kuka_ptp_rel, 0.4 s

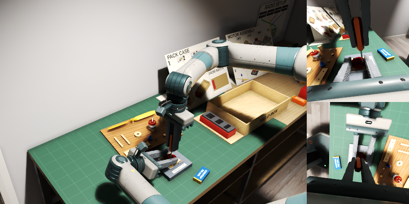R joints 76 30 -84 111 -102 93 21, 538 -99 122, -1 1 -100, 85 -52 -1, 20. L joints 40 4 -37 62 -86 92 -87, 547 -112 48, -47 -80 -37, -86 51 0, 45. Torso joints 749. Base. Camera 392 681 835, 23 -80 -56, -95 -31 5

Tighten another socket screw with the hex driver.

R: PTP_REL {A1 0.39, A2 0.14, A3 -0.56, A4 0.36, A5 -0.20, A6 -0.50, A7 2.50}
R: GRIP(0.0)
L: PTP_REL {A1 0.03, A2 -0.02, A3 0.01, A4 -0.05, A5 0.01, A6 0.02, A7 0.00}
